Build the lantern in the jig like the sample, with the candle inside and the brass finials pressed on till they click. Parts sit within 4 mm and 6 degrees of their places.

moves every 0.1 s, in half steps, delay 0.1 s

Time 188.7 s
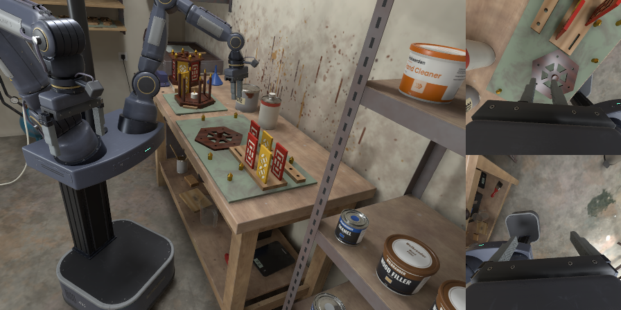C531 R420595403500600500453500412110e353527444 L520617557510599491433500426030e446530580

L556502403498540498500
L557506402498540498500
L550518411500536500500
L541534427500530500500
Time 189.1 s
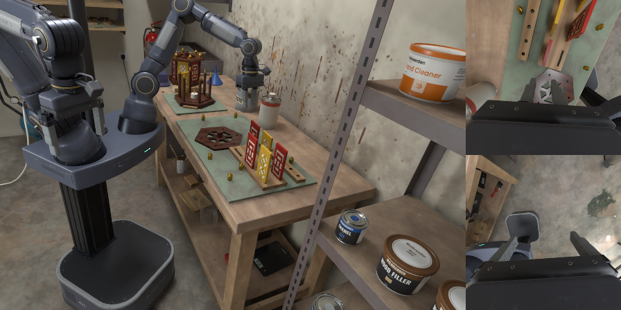C531 R420595403500600500453500412110e353527444 L533618537507599488415500448030e464538578

L527540448500520498500
L512532475498510498500
L500520494
L498512502
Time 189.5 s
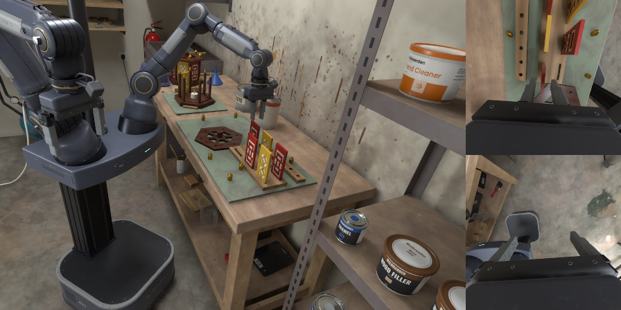C531 R420595403500600500453500412110e353527444 L538626527505599487409500459030e472543576

hold
hold
hold
hold
